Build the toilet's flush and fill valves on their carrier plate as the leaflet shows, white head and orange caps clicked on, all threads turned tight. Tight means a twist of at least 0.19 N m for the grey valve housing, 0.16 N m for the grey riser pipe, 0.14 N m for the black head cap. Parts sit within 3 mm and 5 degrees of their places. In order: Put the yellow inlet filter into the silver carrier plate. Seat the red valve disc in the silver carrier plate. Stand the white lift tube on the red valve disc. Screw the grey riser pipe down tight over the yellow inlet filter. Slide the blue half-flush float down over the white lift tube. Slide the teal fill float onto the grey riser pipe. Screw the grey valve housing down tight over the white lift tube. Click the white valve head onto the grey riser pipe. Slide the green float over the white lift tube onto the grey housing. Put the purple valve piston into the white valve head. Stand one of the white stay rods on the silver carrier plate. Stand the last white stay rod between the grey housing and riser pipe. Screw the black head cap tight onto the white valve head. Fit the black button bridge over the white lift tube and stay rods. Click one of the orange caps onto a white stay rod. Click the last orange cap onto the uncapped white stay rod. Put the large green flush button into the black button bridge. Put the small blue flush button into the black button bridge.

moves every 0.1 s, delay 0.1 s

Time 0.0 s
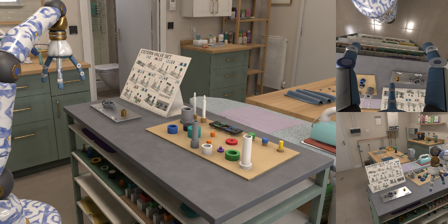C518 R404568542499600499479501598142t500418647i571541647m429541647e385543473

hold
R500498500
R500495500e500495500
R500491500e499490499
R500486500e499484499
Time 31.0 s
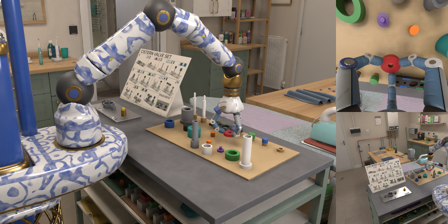C518 R557614528501600500466500594037t500470633i522512632m479512632e494508500

R454480535500493501500
R449490539500491501500
R448495540500491501500
R448498540500490501500
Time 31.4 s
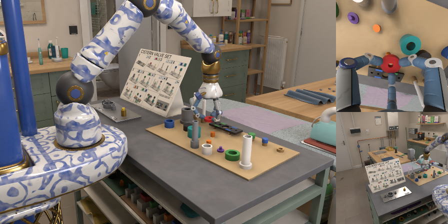C518 R538606543501600500457500590037t500470633i522512632m479512632e483498505

R448498540500488501500t500506497i494495496m507495496
R448497539500487500500
R448497539500488501500
R448498540500487501500
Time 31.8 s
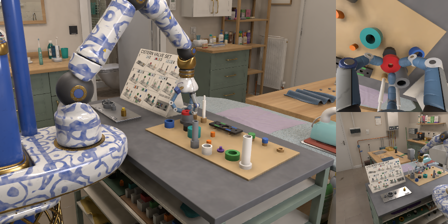C518 R517605560501600500442500582037t500470632i522512632m479512632e474493511

R449498540500486501500
R448497539500486500500
R448497538500487500500
R448498539500486501500
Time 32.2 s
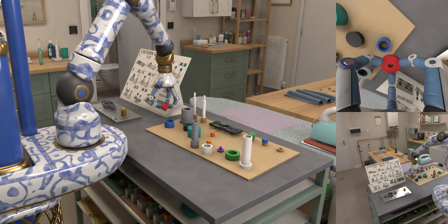C518 R496604577501600500427501569037t500470632i522512632m479512632e467492518

R449498539500486501500
R449497540501487501500
R448497539501487500500i494494496m506494496
R448498539501487500500
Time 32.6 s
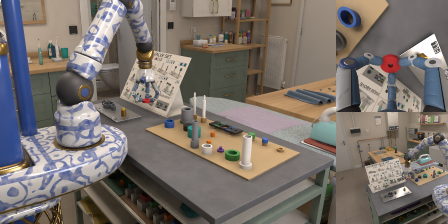C518 R474603595500600500415500553037t500470632i522512632m479512632e462494527

R449498539500488500500
R448497539500489501500
R448497539501489501500
R448498539501490500500
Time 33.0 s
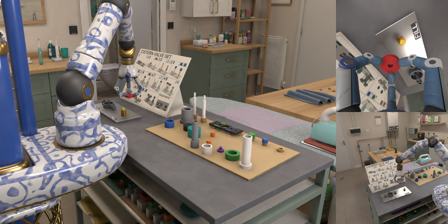C518 R453602612500600499407500538037t500469633i521512632m478511632e456500539

R449500538501491500500
R454504535501493500500t500507497i495494497
R462507530501495500500
R474512520501497501500
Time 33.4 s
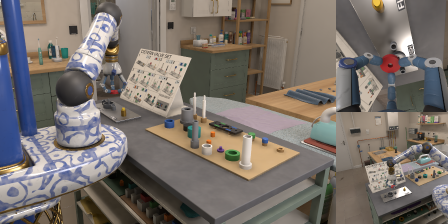C518 R434603628500600499403501526037t500469633i522512632m478511632e448510552

R486515510
R496512504501500500500
R500508501
hold
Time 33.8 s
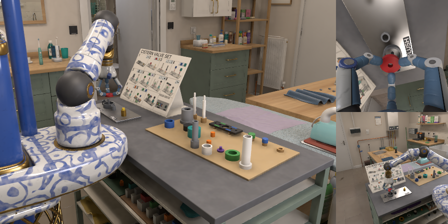C518 R428608633500600500403500524037t500469633i522512632m478511632e444517558

hold
hold
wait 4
R499500500
R498501500500500501500
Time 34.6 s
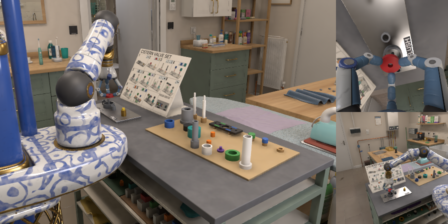C518 R428609633500600500403500524037t500469633i522512632m478511632e444517558

R497502500
R497503500
R497503500t500508496i496494497m506496497
R499503500
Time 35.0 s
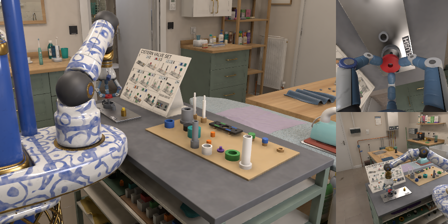C518 R427610633499600500403499524037t500469633i522512632m478511632e444518558

R500503500
R500504500
R500505500
R500506499
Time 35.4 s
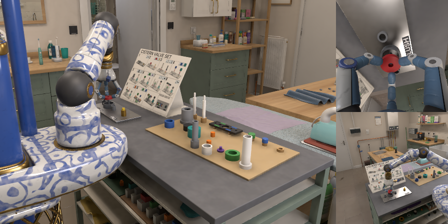C518 R427612633499600500403499524037t500470632i523511632m479512632e444518558

R501506499
R501505500
R500505500
R500505500
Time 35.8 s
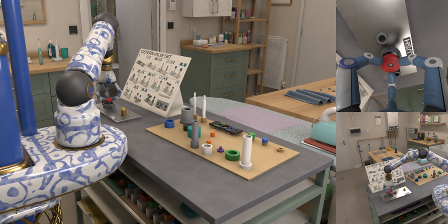C518 R427614633499600500403499524037t500470632i523511632m479512632e444519559

R500506500
R500506500
R500506500
R500505500
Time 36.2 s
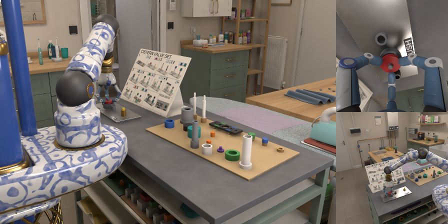C518 R427617633499600500403499524037t500470632i523511632m479512632e444520560

R500504500
hold
hold
Ri494495497m505494497
hold
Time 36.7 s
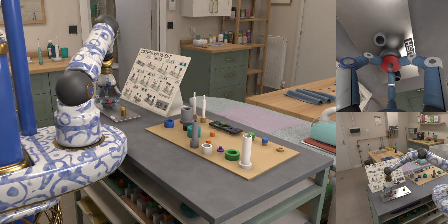C518 R427618633499600500403499524037t500470632i523511632m479512632e444521560

Rt500504498i497497498m503497498
R500499500t500501500i501500500m501500500
R500498500t500499500m500501500
R500497500t500498502i502501500m498501500
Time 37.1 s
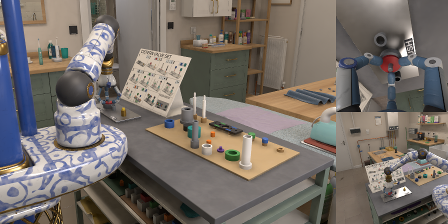C518 R427618633499600500403499524037t500470632i523511633m478511632e444521560

Rt500497504i502501500m497502500
Rt500497503i506504502m493504502
R500497500i505504502m494504502
R500492499t500500499i504504502
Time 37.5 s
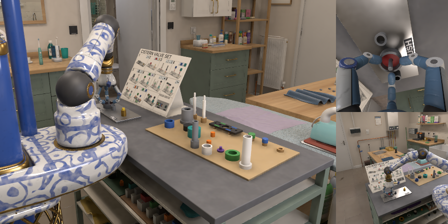C518 R427618633499600500403499524044t500467636i525512633m476513633e444521560

R500488499
R501487499m499501500
R501490500i500501500
R500495500
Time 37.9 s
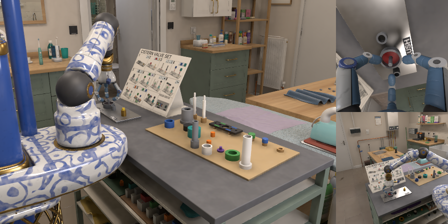C518 R427613633499600500403499524050t500467635i529516635m471516634e444519559

hold
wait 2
Rt500498502i502501502m498501502
Rt500487509i511506509m489507509
Rt500470513i526515513m474515513
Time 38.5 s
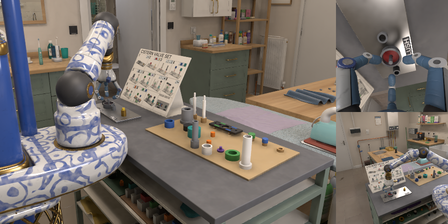C518 R427612633499600500403499524051t500467635i529517635m471517635e444518559

Rt500459510i536521510m464521510
Ri531518503m469518503
Rt500479499
Rt500491498
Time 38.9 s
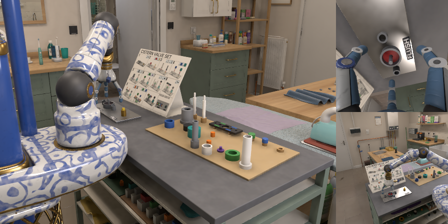C518 R427612633499600500403499524131t500427648i564537648m436537648e444518559

hold
hold
hold
R505492494t500510500i496497500m505497500
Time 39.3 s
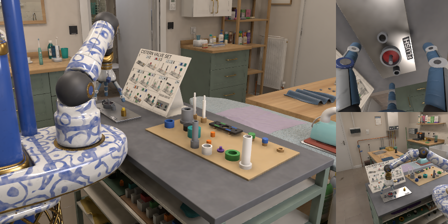C518 R427612633499600500403499524142t500418647i571541647m429541646e444518559

R513485487t500513500i491495500m510494500
R525483474500502500500t500512500i490494500m511494500
R535486462500504500500t500508500i491495500m510494500
R543489454500505500500t500506500i491495500m510494500
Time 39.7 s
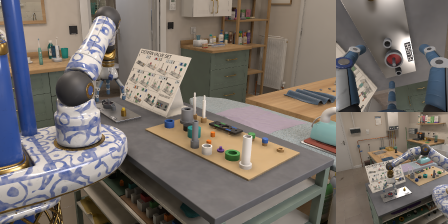C518 R432608627499600500403499525126t500430647i562536647m438535647e447512553

R546491451499505500500i491495500m510494500
R547492450499506500500t500505500i491495500m510494500
R547492449499506500500t500506500i491495500m510494500
R548491449499507500500t500507500i491495500m510494500
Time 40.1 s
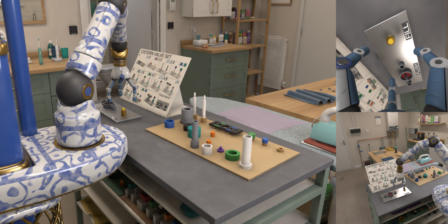C518 R450604607499600502405499533105t500437647i552530647m450529647e455497536

R548492450498507500500t500508500i491495500m510494500
R547492449498508500500t500508500i490494500m511494500
R547492449499508500500t500508500i490494500m511494500
R548492449499508500500t500508500i490494500m511494500
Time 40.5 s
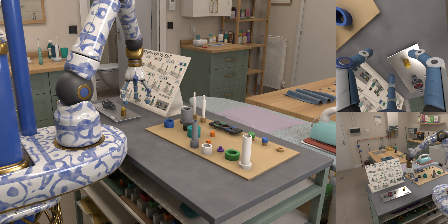C518 R469600585499600501409499542081t500446647i542524647m462522647e457488519

R548492450498508500500t500510500i489494500m511494500
R547492450498509500500t500512500i489494500m505497500
R547492449499509499500t500512500i495497500m505497500
R547492450499509499500t500513500i495497500
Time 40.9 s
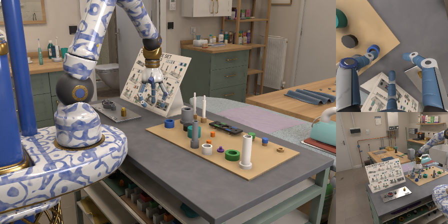C518 R488597563499600501415498553055t500458647i529517647m474515647e457484506

R547492450499509500500t500502499i497498499m503499499
R548492450499508500500t500504498i490494497m508496497
R547491450499508499500t500505500i498499500m501500500
R547491450499508499500t500504500i497498499m502498500
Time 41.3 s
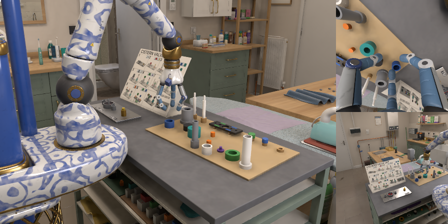C518 R507593542499600501422498563042t500467646i523513646m478513646e457482498

R547492450499508499500t500507499i494497498m506496498
R548492449499508499500t500502501i502501501m498501501
R547492449499508500500t500501501
R547491450499507500500t500499501
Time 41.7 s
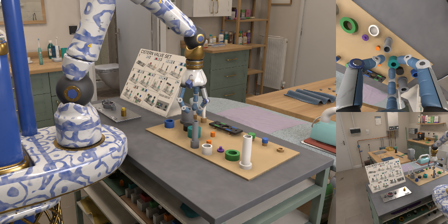C518 R526590520499600501430499572030t500474646i518511645m482510645e462483492

R547492450499507499500
R546492450499506499500
R546493451500505499500
R544497453500505499500
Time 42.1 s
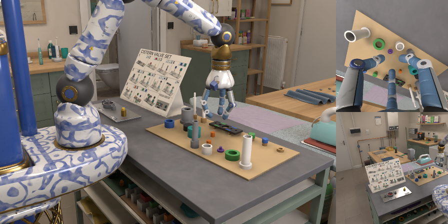C518 R545586498499600500438499578037t500473647i523513647m477513647e472488486

R539501458499504499500
R527508471499502499500
R516512484
R507512493
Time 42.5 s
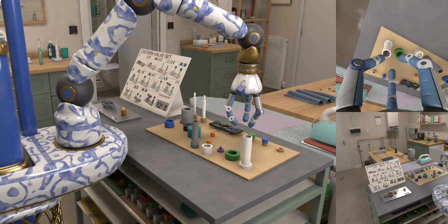C518 R560587480499600500442499581038t500473647i523513647m477513647e483496480

R503508498
hold
hold
hold
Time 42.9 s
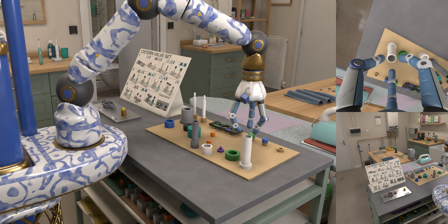C518 R562591478499600500442500581038t500473647i523513647m477513647e486498479

R500512500
R500523500
R501528500
R500525500t500503500i497498500m503498500
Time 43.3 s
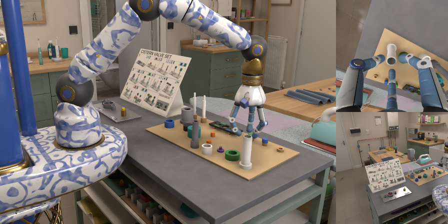C518 R562595478500600500442500581038t500473647i523513647m477513647e487499479

R500518500t500505500i495497500m505497500
R500510500t500505500i495497500
R500505500t500505500i495497500m505497500
Rt500505500i495497500m505497500
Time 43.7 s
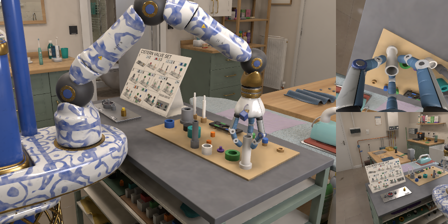C518 R562603478500600500442500581029t500477647i519511647m481511647e490502479

Rt500505500i495497500m505497500
Rt500503498i495497497m505497497
Rt500508496i489494494m511494494
Rt500513494i483490490m517490490
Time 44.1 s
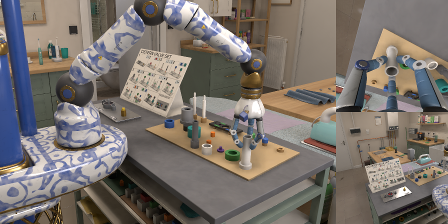C518 R562604478500600500442500581024t500480647i517510648m483510648e490502479

R500498500t500513494
R500488500m516491491
R499476501i484491491
R499460501
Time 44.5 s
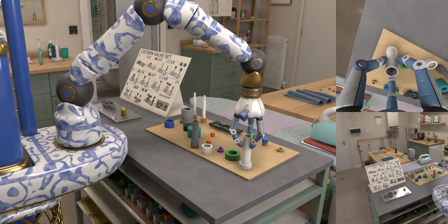C518 R562600478500600500442500581022t500481646i516509647m483509646e488500479

R497448503
R489443511
R479447522500499500500
R468461534500497500500
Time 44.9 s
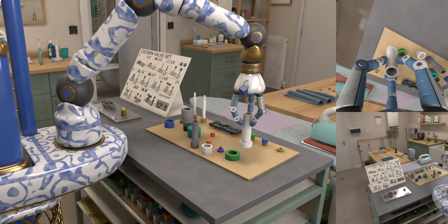C518 R560582480500600500442500582022t500481646i516509647m483509646e482495480

R460477544500495501500
R455491549500495501500
R454500550501495501500
R454504549501494501500
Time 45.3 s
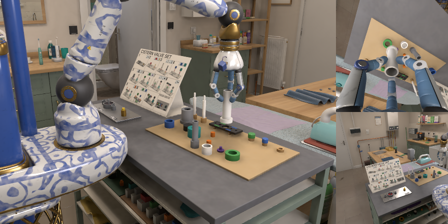C518 R546571497501600500438501578022t500481646i516509647m483509646e467485486

R454504549500493501500
R454504550500493501500
R453504550500492501500
R454504550501492501500
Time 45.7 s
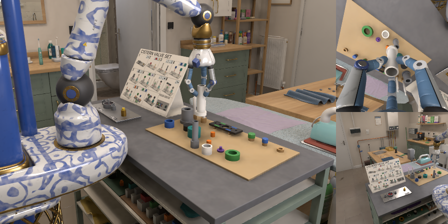C518 R525573521501600500430501571022t500481646i516509647m483509646e453480492

R454504550501492501500
R454504549500492501500
R454504550500492501500
R454504550501492501500
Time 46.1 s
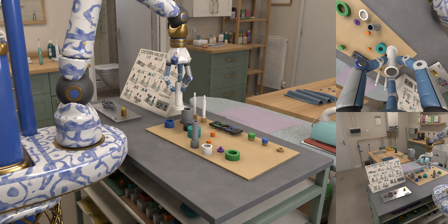C518 R508574540501600499423501564022t500481646i516509647m483509646e448479495

R454504550501491501500
R455503548501491501500i485490491m517492491
R455503549501492501500
R454504549501492501500
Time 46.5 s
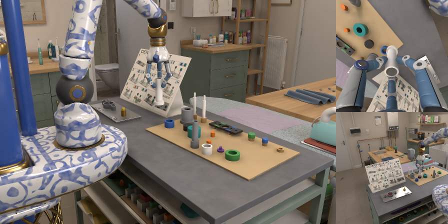C518 R490576561501600499416501553022t500481646i516509647m483509646e448480500

R453504550501491501500
R454503550501492501500
R454503549501493501500
R454504550501493501500
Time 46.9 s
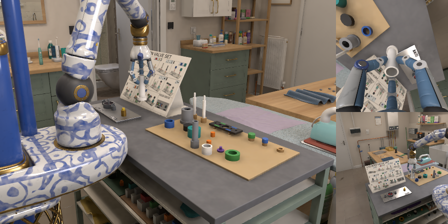C518 R471577583500600499410500543022t500481646i516509647m484509646e452483510

R455504549501493500500
R454503549501493500500
R454503549501493501500
R455504549501494501500
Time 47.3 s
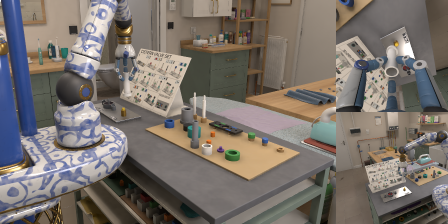C518 R453579604500600499406501534022t500481646i516509647m484510646e454491527

R456506548501495500500
R459509545501496500500
R465512539502497500500
R477515526
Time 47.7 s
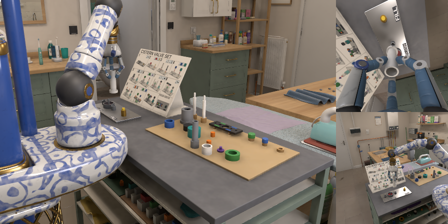C518 R435581625500600499403500526022t500481646i516509647m484510646e449504546

R488517514501499500500
R496513506
R500509502
hold
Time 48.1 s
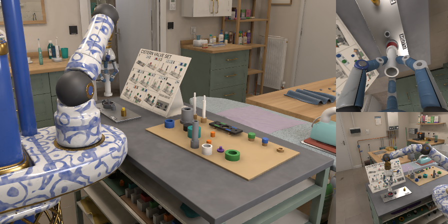C518 R428588632500600499403500524022t500481646i516509647m484510646e445512554

hold
hold
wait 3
R500501500
R500503500
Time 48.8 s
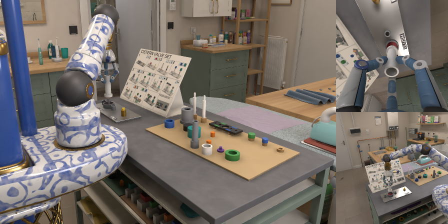C518 R428589632500600500403500524022t500481646i516509647m484510646e445512554

R500505500
R500505500
R500505500
R500505500
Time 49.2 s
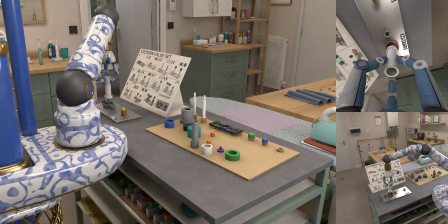C518 R428591633500600500403500524022t500481646i516509647m484510646e445512554

R500506500
R500506500
R500505500
R500505499
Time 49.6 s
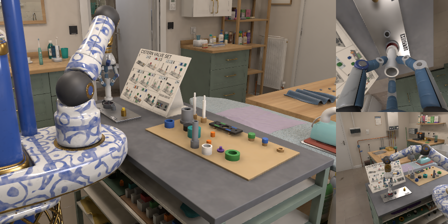C518 R428593633500600500403500524022t500481646i516509647m484510646e445513555

R500506499
R500506500
R500505500
R500505500
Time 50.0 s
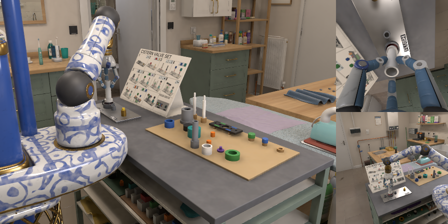C518 R428596632500600500403500524022t500481646i516509647m484510646e445514555

R500505500
R500505500
R500505500
R500506500
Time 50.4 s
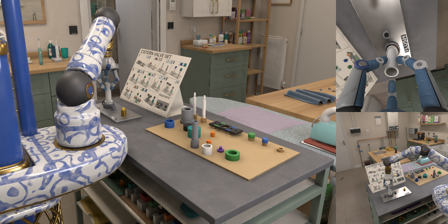C518 R428598633500600500403500524022t500481646i516509646m484510646e445514555

R500506500
R500506500
R500504500
R500499500i484491491m515491491
